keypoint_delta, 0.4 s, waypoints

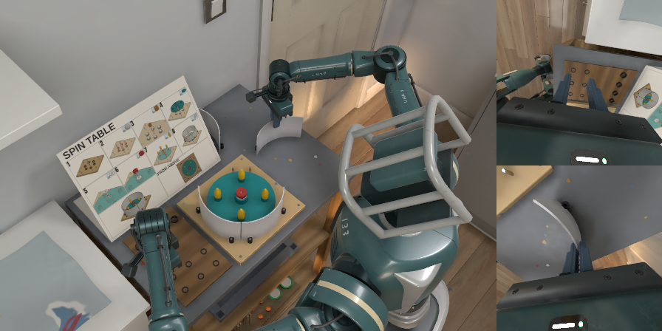R 110 1201 1084, 0 100 0, -47 0 88, 4. L -179 1116 536, 0 100 0, -65 0 76, 31. Base. Camera 1282, 2 80 60, 100 -2 0

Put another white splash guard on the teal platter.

R499489500497500503501500495 B500500500
